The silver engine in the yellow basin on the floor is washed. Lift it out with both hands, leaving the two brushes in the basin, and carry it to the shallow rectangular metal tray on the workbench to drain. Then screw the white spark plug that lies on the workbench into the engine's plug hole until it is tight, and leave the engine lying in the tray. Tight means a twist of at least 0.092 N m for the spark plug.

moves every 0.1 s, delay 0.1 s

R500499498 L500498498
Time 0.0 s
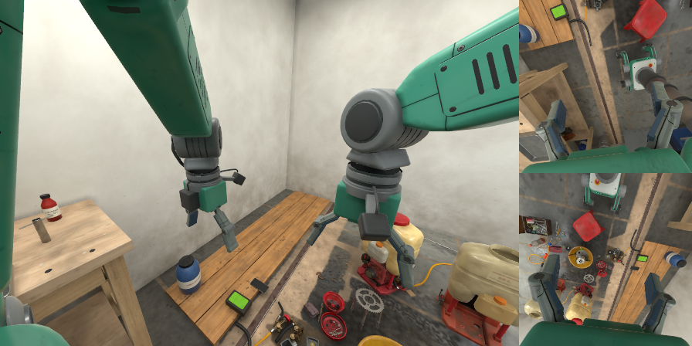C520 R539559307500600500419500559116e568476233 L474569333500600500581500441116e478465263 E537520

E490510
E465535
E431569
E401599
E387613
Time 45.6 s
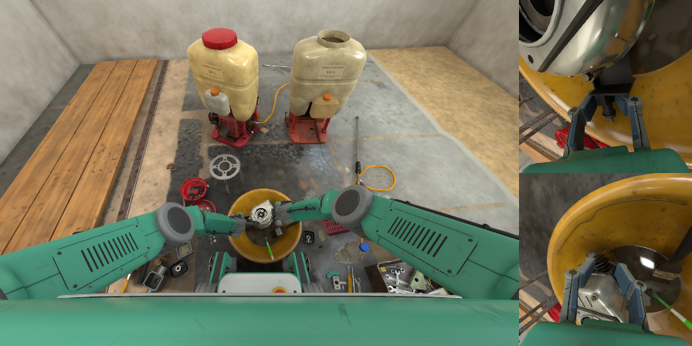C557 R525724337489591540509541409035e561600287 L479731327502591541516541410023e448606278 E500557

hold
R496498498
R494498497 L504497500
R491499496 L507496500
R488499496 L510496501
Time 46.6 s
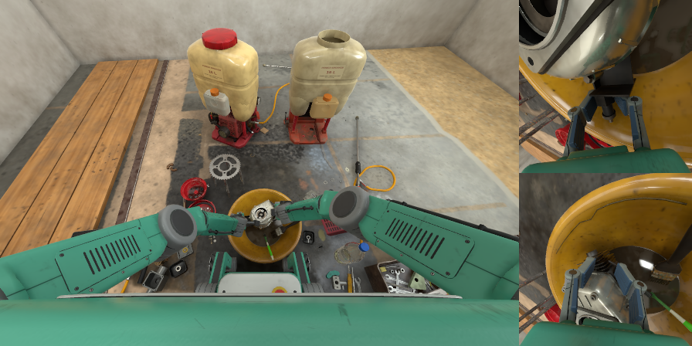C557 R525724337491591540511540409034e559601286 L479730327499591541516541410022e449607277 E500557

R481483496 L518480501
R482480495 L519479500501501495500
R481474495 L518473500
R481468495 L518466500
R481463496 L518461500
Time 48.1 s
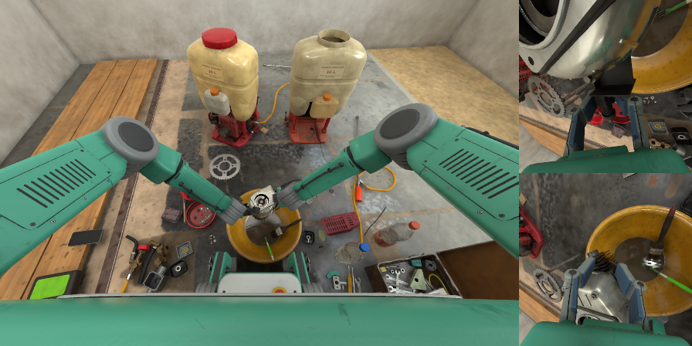C557 R525685336492591540512541410035e576566311 L479691327498591541515541410022e433571309 E500557

hold
R482492497 L517490501
R482480498 L517478502
R482466500500501505500 L517464505503501496500
R482455502501501505500 L517454507504501495500
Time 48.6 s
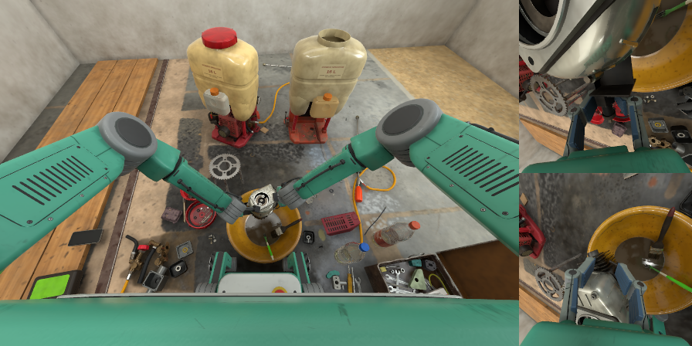C557 R525680337492591541512542410035e578561312 L479686328498591542515541410022e432566311 E500557

R482452503502501506500 L517451507504501495500e494468511
R482450503 L518449508e493466510
R482450503501501505500 L518448507503501496500e493467508
R482449504502501505500 L517447508504501496500
R482449503 L517448508504502495500
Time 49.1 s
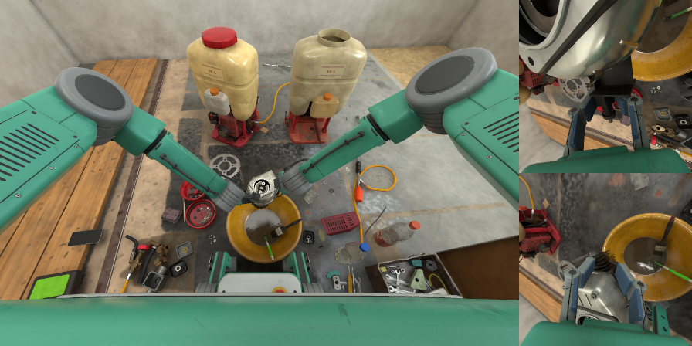C557 R525657340492589545513545412035e582541316 L479663331498589545515545412022e428548315 E500557

R482449504502502506500e507469501 L517448509504502495500
R482449504 L517448508504501495500
R483450503502501505500 L518448507504501495500
R482449504 L517447508504502495500
R482449503502501506500 L517446508504502496500e493465498
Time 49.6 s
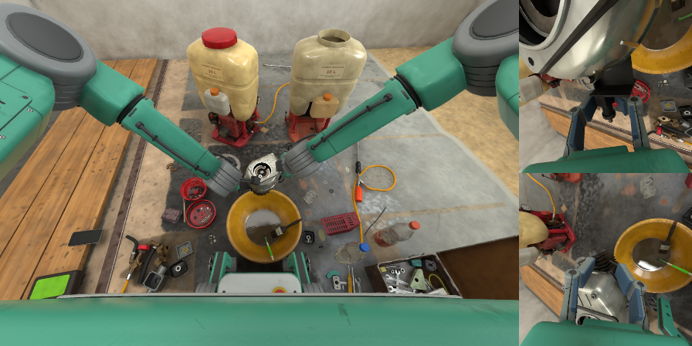C557 R525633344492587548513549414035e585522315 L479640335498587549515548414022e424529316 E500557

R483448504502501506500 L517447508504502495500
R483449503502501506500e506469492 L518448506504501495500
R482449504502501506500e506471491 L517448507505501495500
R482449503502501506500e505471490 L517447507
R482448504502501506500e504470489 L517446508505502495500
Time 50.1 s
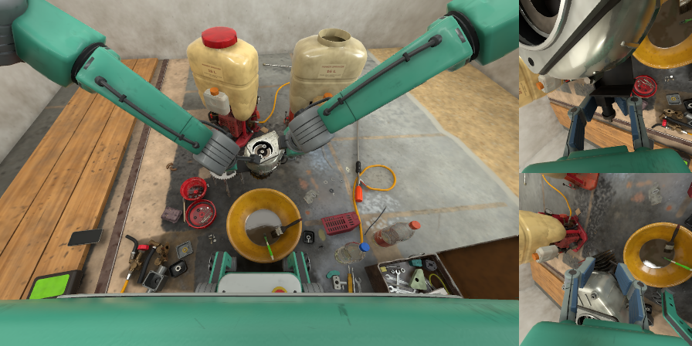C557 R525612347492585551513552416035e588507311 L479619339498585552515552416022e420515314 E500557

R482449503502501506500e504473489 L517447507505502495500
R483451503502501506500 L518449507
R483458502 L517455506504503496500
R482467501501501506500 L517464504
R482479499 L517477501503502495500
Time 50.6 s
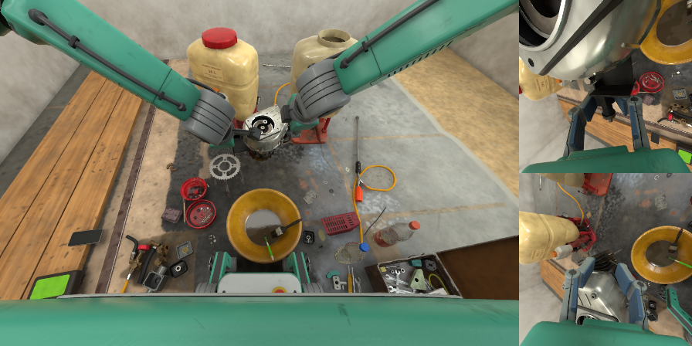C557 R525591350492584554513555417035e591492305 L479599342498584555515554417022e417499309 E500557

L517486500
R482493497500501507500
hold
hold
hold
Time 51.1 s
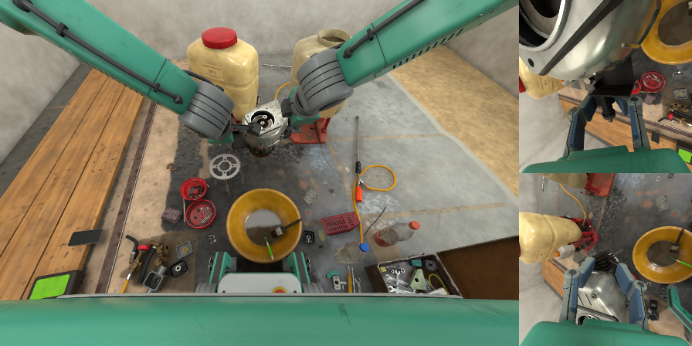C557 R525589351492583555513555418036e592489303 L479597343498583555515555418022e416496307 E500557

R483492496 L518488499
R483489496e498500503 L518485499e502497501
R483485496e497496504 L517482499e502494501
R482482497e497493504 L517479499e502490501
R482479496e497490504 L517476499e503487501
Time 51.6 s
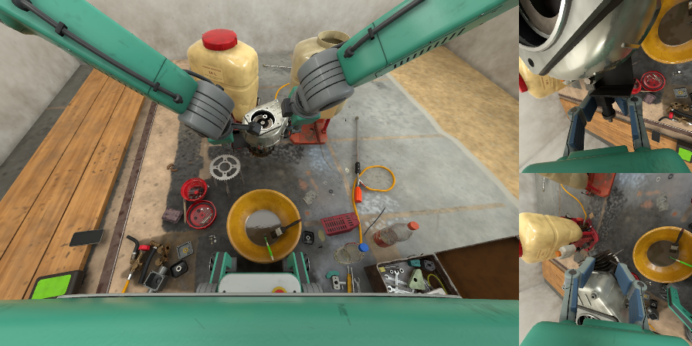C557 R525589350492583555513555418036e592490303 L479597343498583555515555418022e416497307 E500557

R483476496e497487503 L518472499e503483501
R483473496e497484503 L518469499e503481501
R483470496e497481502 L518467499e503478500
R482467497e497479501 L517464499e502476499
R482467496e497480501 L517464499e502476499
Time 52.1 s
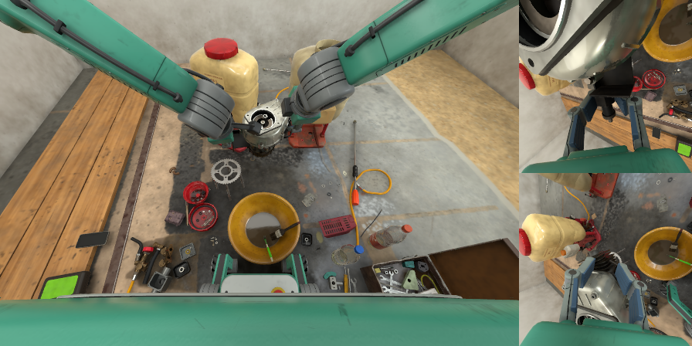C557 R525588350492583555513555418036e592488302 L479595343497583555515555418022e416495307 E500557

R482471496e497482503 L517467499e502479500
R483472496e497483503 L518469499e503480501
R483473497e497483503 L518469499e503480501
R483474497e497484504 L518470499e503481501
R482474496e497484504 L517470499e503481501
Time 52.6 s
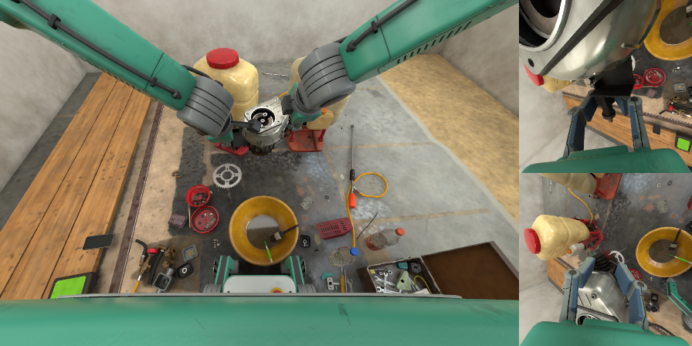C557 R525587351492583555513555418036e592489302 L479595343497583555515555418022e416496306 E500557

R482473496e497483503 L517469499e502480501
R482473496e497483503 L517469499e503480501
R483472496e497483503 L518469499e503480501
R483473496e497484503 L518470499e503481501
R483473496e497484503 L518470499e503481501
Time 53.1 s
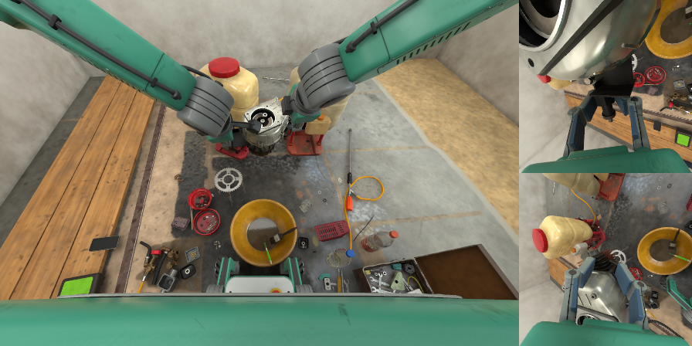C557 R525587350492583555513555418036e592489302 L479595343497583555515555418022e416496306 E500557

R482474496e497485504 L517470499e503481501
R482474496e497484504 L517470499e503481502
R483472496e497483503 L517469499e503480501
R483472496e497483503 L518469499e503480501
R483473496e497484503 L517469498e503480501
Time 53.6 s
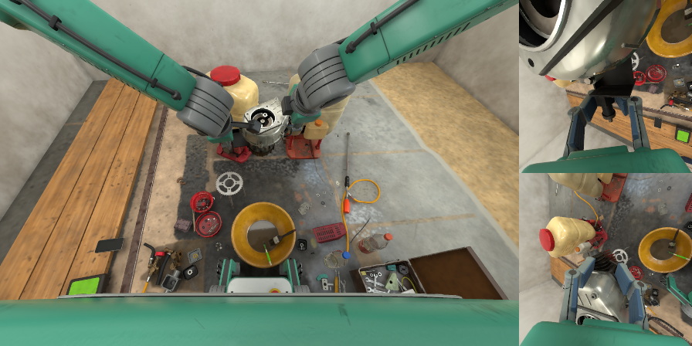C557 R525587350492583555513555418036e592489302 L479595343498583555515555418022e416496306 E500557

R482474496e497484504 L517470498e503481501
R483474496e496484504 L517470499e503481501
R483472496e497483503 L518468499e502480501
R483472496e497483503 L518469499e502480501
R483472496e497484503 L517469499e502481501
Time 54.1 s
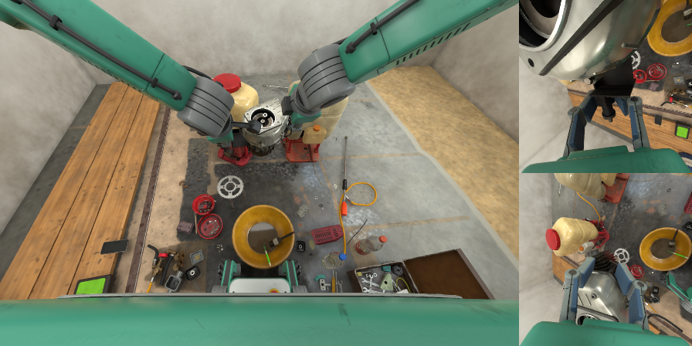C557 R525587350492583555513555418036e592489302 L479595342497583555515555418022e416496306 E500557

R482472496e497483503 L517469498e502480501
R482473496e496484504 L517470498e503480501
R483473496e497483503 L518469499e503480501
R483474495e497484504 L518470499e503481501
R483471496e497483503 L517468499e502479501
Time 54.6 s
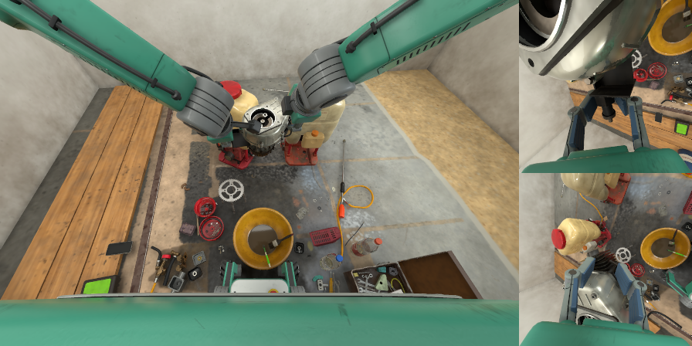C557 R525587350492583555513555418035e592488302 L479595343497583555515555418022e416495306 E500557

R482472495e497483503 L517468498e502479501
R482472496e496483503 L517469498e503480501
R483474495e496484504 L518471498e503481502
R483472496e497483503 L518469499e503480501
R483473496e497484504 L517469499e503481501
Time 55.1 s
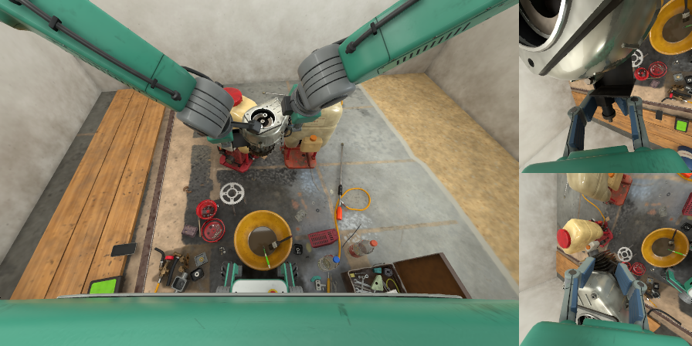C557 R525587350492583555513555418035e592489302 L479595342498583555515555418022e416496306 E500557

R482472496e497483503 L517468498e502480501
R482472495e497483503 L517469498e503480501
R483473495e497484503 L517469498e503480501
R483474495e497484504 L518470498e503481501
R483475496e496485505 L518471499e503482502
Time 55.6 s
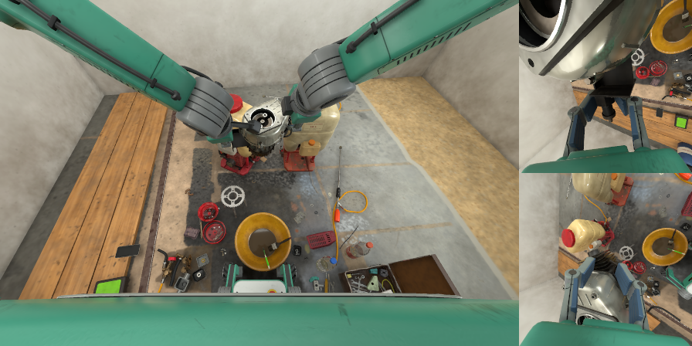C557 R525587350492583555513555418036e592489302 L479595342497583555515555418022e416496306 E500557

R483478496e496488506 L517475499e503485503
R482482496e496491506 L517478499e503488503
R482485496e496496504 L517482498e503492502
R483488495e497499503 L518485498e503496501
R483491495
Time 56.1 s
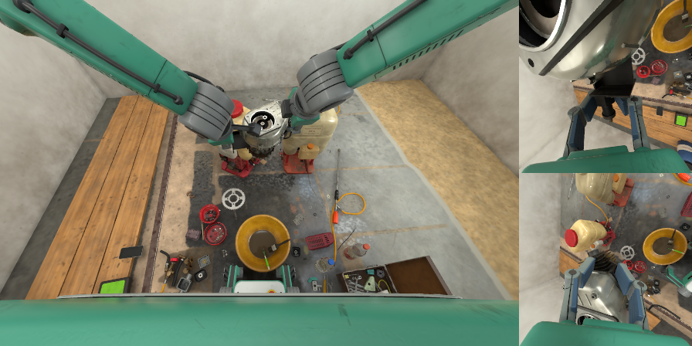C557 R525589350492583555513555418036e592490302 L479597342497583555515555418022e416496307 E500557

hold
hold
hold
B499501500
B492503500
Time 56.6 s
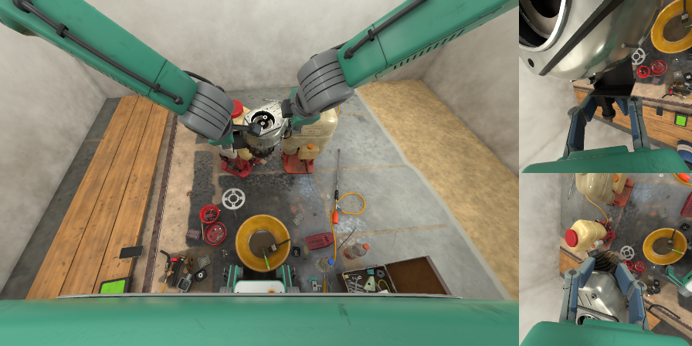C557 R525589350492583555513555418036e592489302 L479597342497583555515555418022e416496307 E500557

B479508500
B464513500
B453517499
B446519499
B443520500
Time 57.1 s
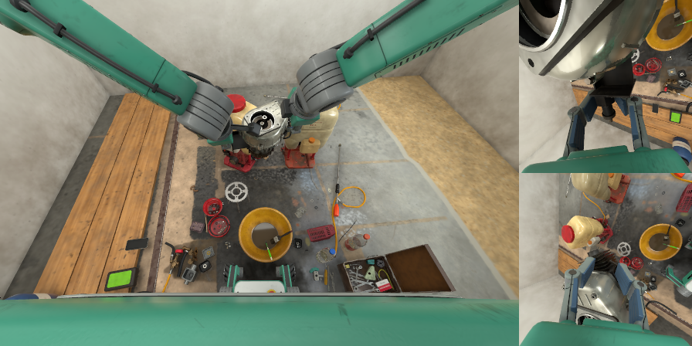C558 R524589350492583555513555418035e591489305 L478597342497583555515555418022e415496309 E500557

B445519500
L517491500 B452516500
B462512500
B474508500
B488504500
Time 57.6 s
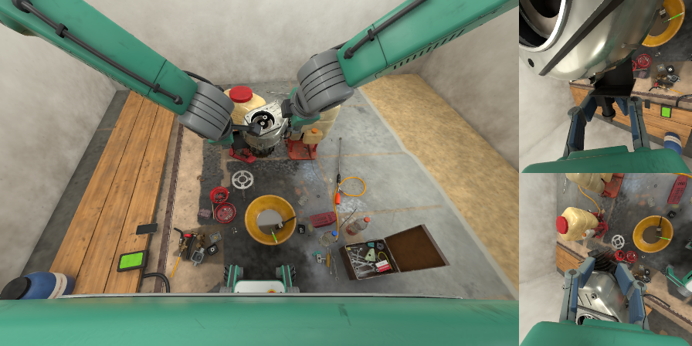C557 R525588351492583555513555418036e594489305 L479596343498583555515555418022e418496309 E500557

B493503501
B489506503
B479512505
B469517507
B461521509
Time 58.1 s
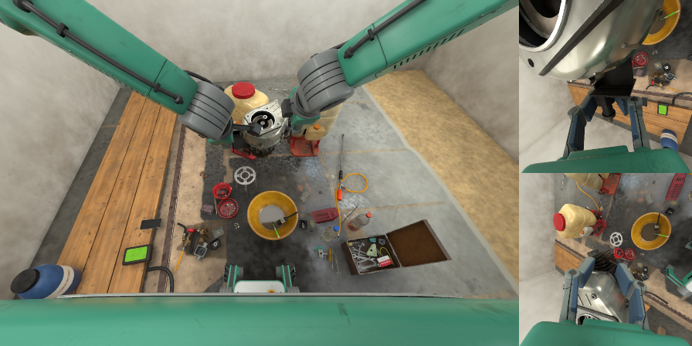C558 R524589350491584554512555417035e590489301 L478597342497584555515555418022e414496306 E500557

B453524511
B447527513
B443528514
B440529514
B438530514
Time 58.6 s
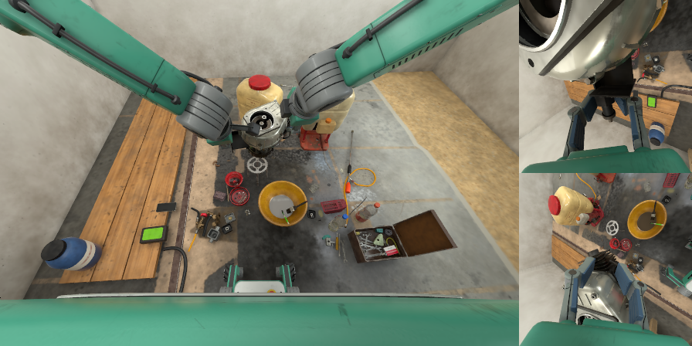C557 R524589350492583555513555418035e592489302 L479597342498583555515555418022e416496306 E500557

B437530515
B439530515
B441529514
B446527512
B452524511
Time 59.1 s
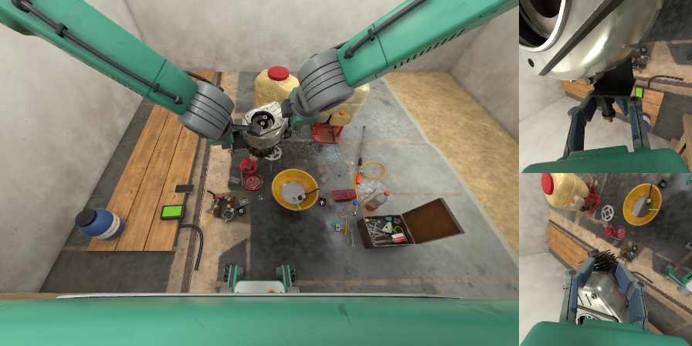C557 R525589350492583555513555418036e594489305 L479597342498583555515555418022e418496310 E500557

B459521510
B466517508
B475512506
B484508504
hold
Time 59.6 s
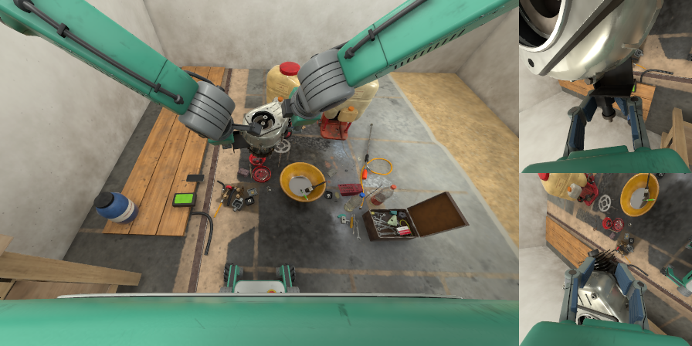C557 R525589351492583555513555418036e594489304 L480597343498583555515555418022e418496309 E500557

B497502504
B495505511
B490509520
B485513528
B480517536
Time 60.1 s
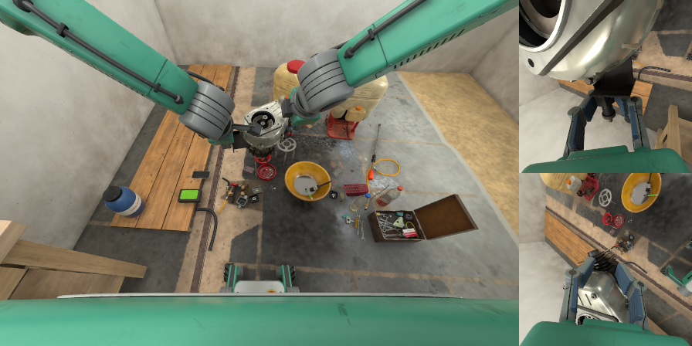C558 R524589350491583554512555417035e592489302 L478597342497583555515555418022e416496308 E500557

B475520544
B471522551
B467524558
B464526564
B460528569
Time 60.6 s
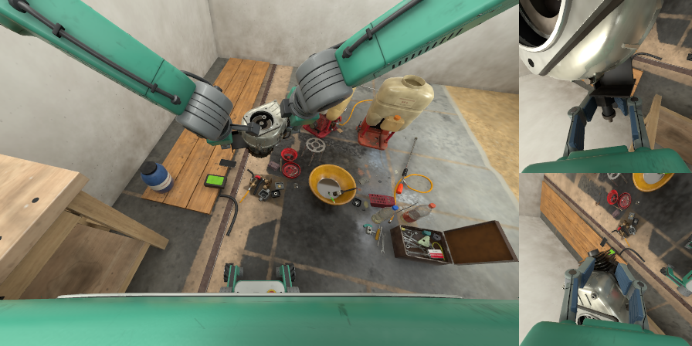C558 R524589350492584554513555417035e591489302 L478597342498583555515555418022e415496306 E500557

B457530574
B455531577
B453533581
B452534583
B452534585
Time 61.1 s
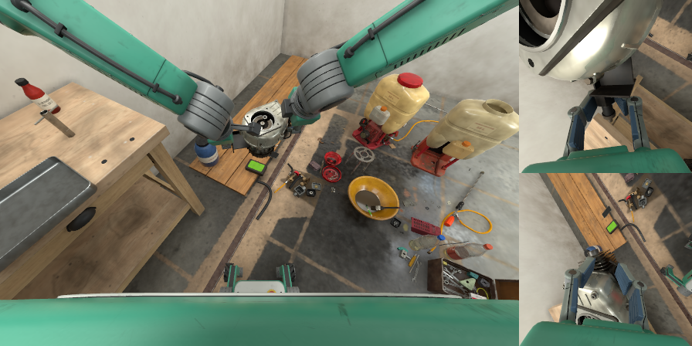C558 R525589350492584554513555417035e596489301 L479597342498583555515555418022e420496311 E500557

B451534585
B451535585
B452535583
B454534581
B455533579
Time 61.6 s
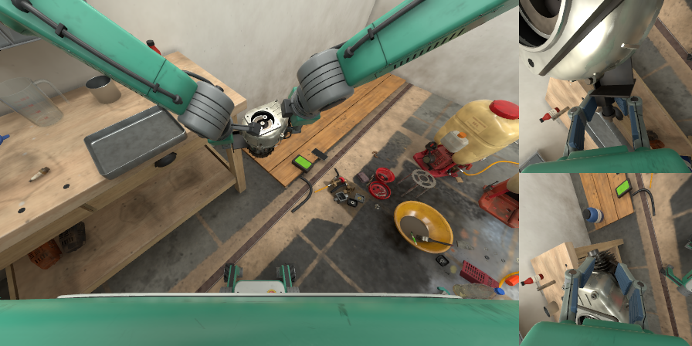C557 R524589350492583555513555418035e596489302 L479596343497583555515555418022e420496312 E500557

B458531575
B460529571
B462526565
B465524560
B469521553
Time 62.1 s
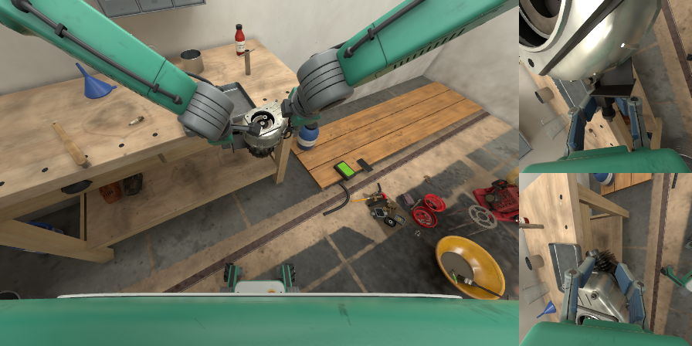C557 R525589350492584554513555418035e594489302 L480597342498583555515555418022e418496307 E500557

B474519546
B478516539
B483513531
B488510522
B493507514
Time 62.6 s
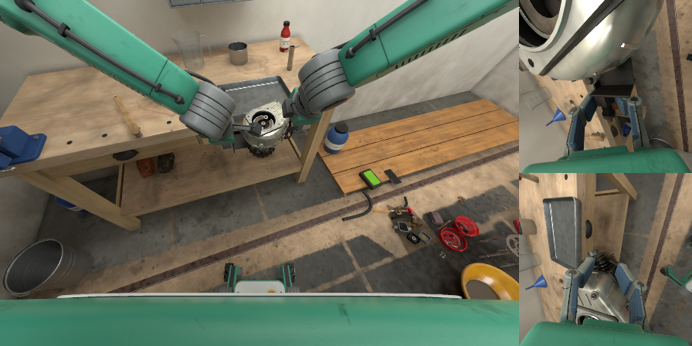C557 R525589350492583555513555418036e595489302 L480597343498583555515555418022e419496309 E500557

hold
hold
hold
hold
hold
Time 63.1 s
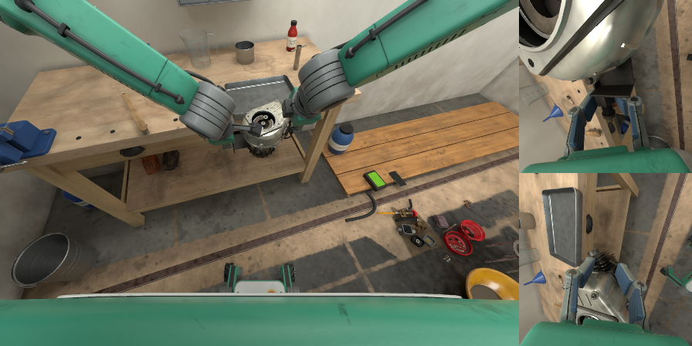C557 R525589350492583555513555418036e593489302 L479597342497583555515555418022e417496307 E500557

hold
hold
hold
hold
hold
E500492
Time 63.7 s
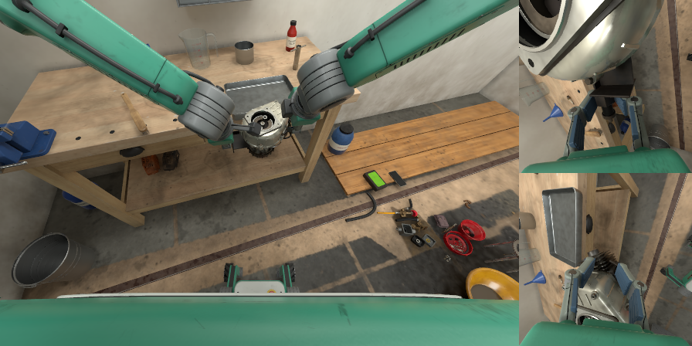C557 R525589350492583555513555418036e592489302 L479597342497583555515555418022e416496307 E500557

E500471
E500446
E500432
E500442
hold
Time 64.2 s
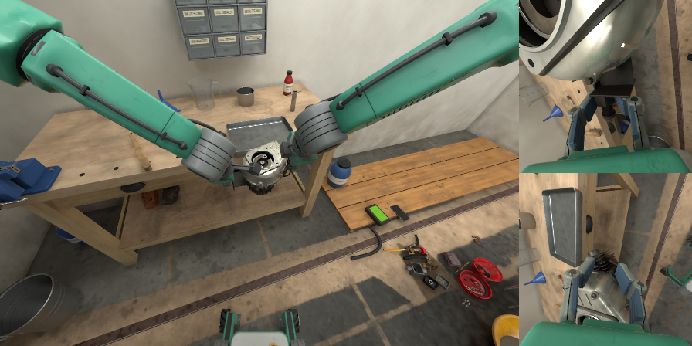C544 R524594347492583555513555418036e592494300 L478602339497583555515555418022e416501303 E500543

hold
hold
hold
hold
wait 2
B502502499
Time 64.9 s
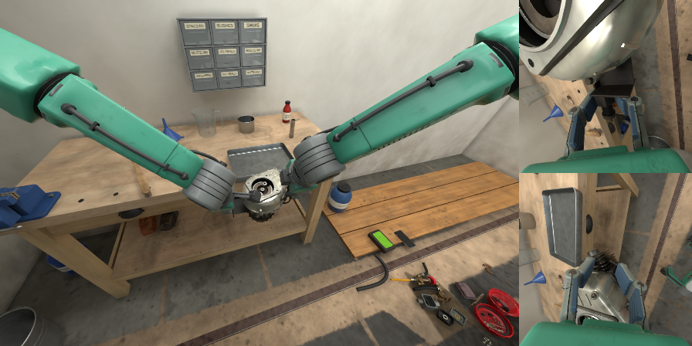C541 R524595346491583555513555418036e592495299 L478603338497583555516555418022e416502302 E500540

B510506496
B521512491
B531518486
B540523482
B548527478
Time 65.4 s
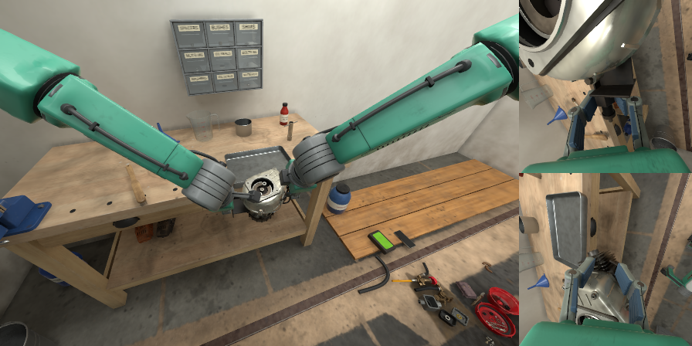C540 R523595347491583555513555418036e590495298 L477603339497583555515555418022e414502300 E500540

B554530476
B557531474
B560531473
B556530475
L515492501502503495500 B553530477
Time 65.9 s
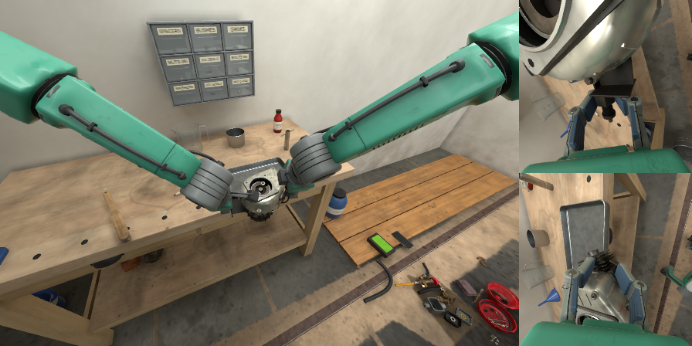C540 R522595347491583555514555418036e590496298 L477603339497583555516555418022e414503299 E500540

B547526479
B540521482
B530516486
B520511492
B510506498
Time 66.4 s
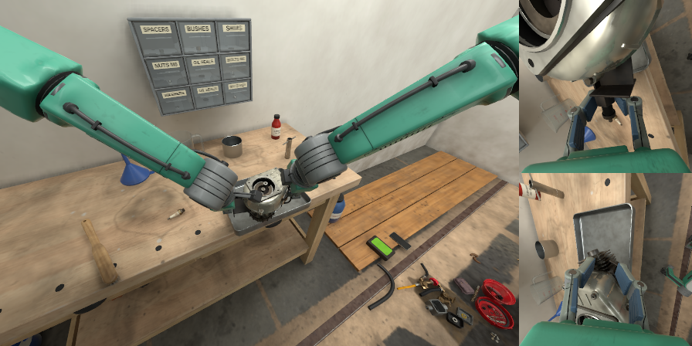C540 R526595347492583555514555418035e596496299 L480603339497583555516555418022e420502302 E500540

hold
hold
hold
hold
hold
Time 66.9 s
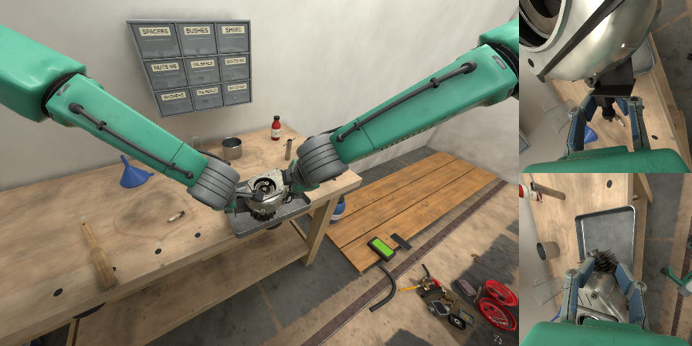C540 R526595347491583555513555418035e595496301 L480603339497583555515555418022e419503304 E500540

hold
L517491498
hold
hold
hold
R483495510 L518491512
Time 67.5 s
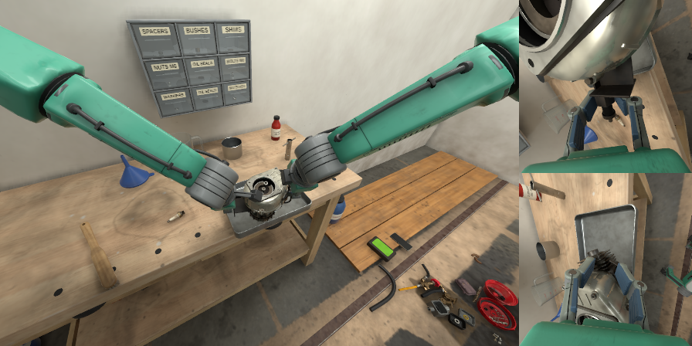C540 R525595347492583555513555418035e594496300 L479603340497583555515555418022e418503304 E500540

R482495523 L516491526
R481495532 L515491534
R480495532e487513509 L515492534e496508503
R481498527 L515495529
R481503520 L516499523
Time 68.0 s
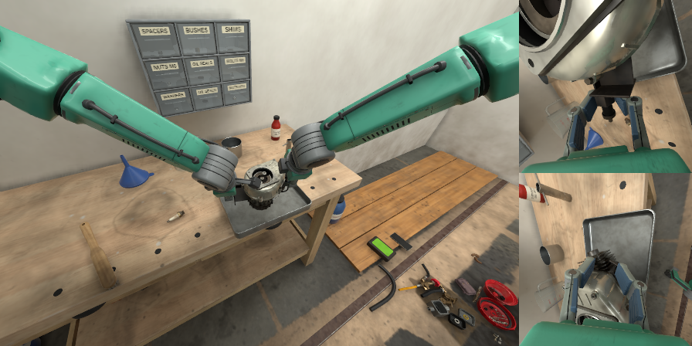C540 R524595361492584554513555418036e591499302 L479603352497583555515555418022e418505304 E500540

R482510510 L517506513
R483514502 L518510504
R484515496 L518511498
R484512495 L519508497
R484508495 L519504497
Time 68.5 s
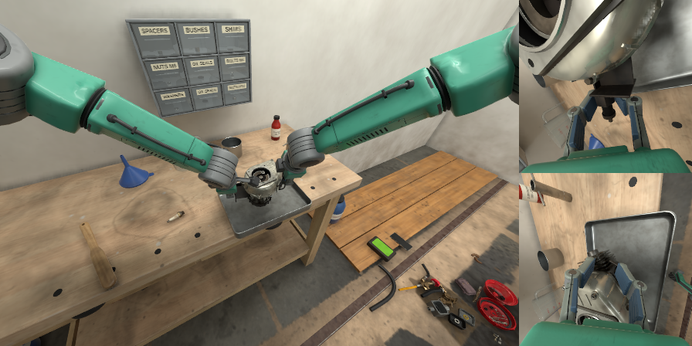C540 R523603368491583555513555418035e588506306 L478611360497583555515555418022e420511307 E500540

R483505495e494512505 L518501497
R483503495 L518499498
R483502495 L518498498
L518496497
R484500495
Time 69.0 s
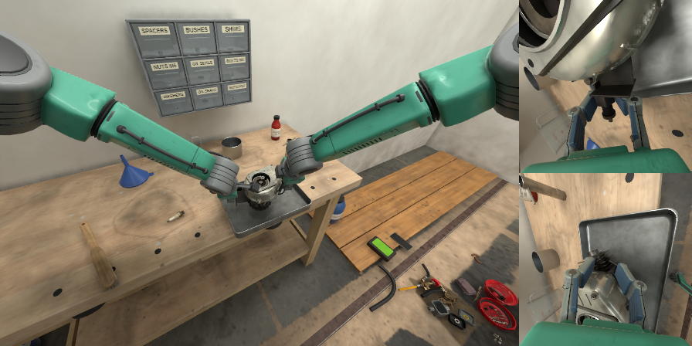C540 R523608368491583555513555418035e587509308 L478616360497583556515555418022e421515309 E500540

R484500496
L519495498
L519495498501503496526
R487500496 L517495498
R490500496 L515495497
